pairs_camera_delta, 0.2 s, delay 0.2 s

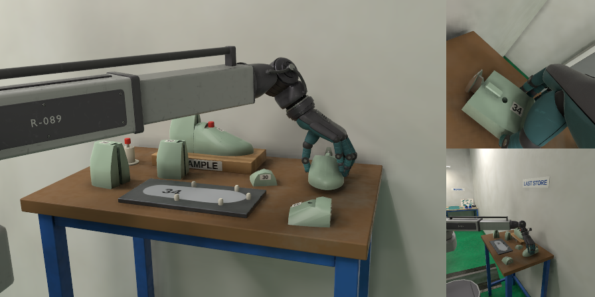R 234 42 1068, 2 96 26, 96 6 -28, 66, tips 15 4 123, 21 85 123, 4 86 123, -13 85 120, -28 80 107. Base. Camera 360, -3 -97 -26

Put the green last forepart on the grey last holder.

position x=-1 y=-23 z=-6 grip=-15 thumb thumb_x=+1 thumb_y=+32 thumb_z=-5 index index_x=-1 index_y=-24 index_z=-2 middle middle_x=+0 middle_y=-8 middle_z=-1 ring ring_x=+0 ring_y=-3 ring_z=+0 little little_x=+0 little_y=+1 little_z=+0
